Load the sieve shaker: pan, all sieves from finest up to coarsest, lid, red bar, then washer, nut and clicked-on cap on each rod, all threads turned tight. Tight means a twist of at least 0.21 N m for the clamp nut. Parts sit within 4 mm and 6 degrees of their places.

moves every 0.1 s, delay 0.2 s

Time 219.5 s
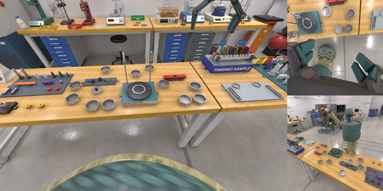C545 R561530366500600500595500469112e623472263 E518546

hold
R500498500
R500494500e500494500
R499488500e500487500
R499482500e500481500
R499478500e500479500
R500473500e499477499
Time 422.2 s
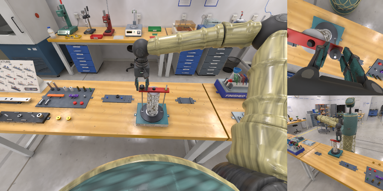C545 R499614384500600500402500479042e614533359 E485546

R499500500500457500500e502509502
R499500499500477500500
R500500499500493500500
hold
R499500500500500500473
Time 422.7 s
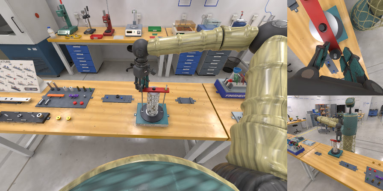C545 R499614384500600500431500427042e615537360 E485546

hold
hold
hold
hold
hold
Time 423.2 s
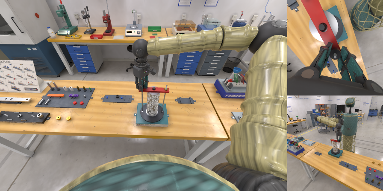C545 R499614384500600500431500427028e615537360 E485546

R500499500500508500500
R500499500500528500500
R500499500500544500500e499492498
R500499500500551500500
R500499499500551500500e498492498
R500500499500551499500
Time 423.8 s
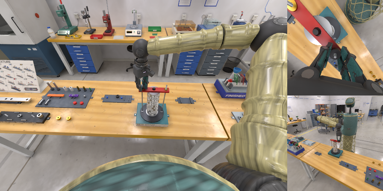C545 R499614384500600500406500465028e614534359 E485546

R500500499500551499500e497491498
R500500499500551499500
R500500499500552499500e496490498
R499500499500553499500
R499500499499553499500e495488498
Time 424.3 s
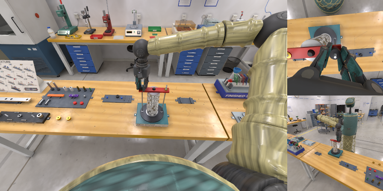C545 R499614384499600500417499556028e613529358 E485546

R499500499499553499500
R499500499499554499500e494488497
R499500500499554499500
R499500500499554499500e492488498
R499500500499554499500
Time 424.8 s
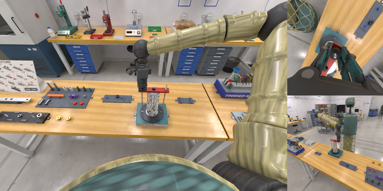C545 R499614384499600501502499600028e611521356 E485546

R499500500499554500500e492487497
R499500500499554500500
R499500500499554500500e492485496
R499500500499554500500
R499500500499554500500e492485495
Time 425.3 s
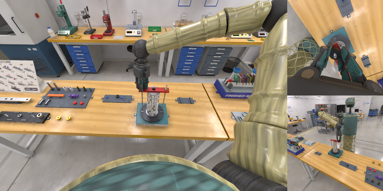C545 R499614384500600501585499552028e607513354 E485546

R499500501499554500500
R499500501499554501500e490483493
R499500501500555500500e489482493
R499500501500555500500
R499500501500556500500e485478491
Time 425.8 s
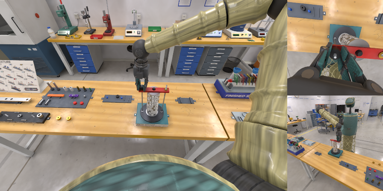C545 R499614384500600500591500458028e601504350 E485546

R500500501500555500500
R500500501500538500500e488484493
hold
hold
hold
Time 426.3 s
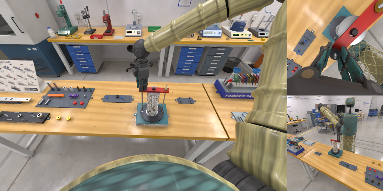C545 R499614384500600500536500407028e596496347 E485546

R500500500500505499516
hold
hold
hold
R499496500
